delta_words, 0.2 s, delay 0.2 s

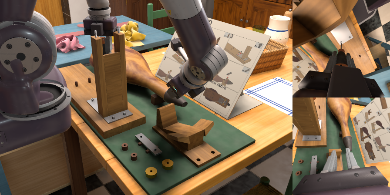R 85 387 725, -20 67 71, 78 -33 53, 30. L -145 348 895, 0 100 0, -99 0 16, 30. Base. Camera 1310, 0 50 87, 100 1 0

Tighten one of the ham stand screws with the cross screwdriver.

R right 0 L down 1 ccw 55 close 30 B500500500
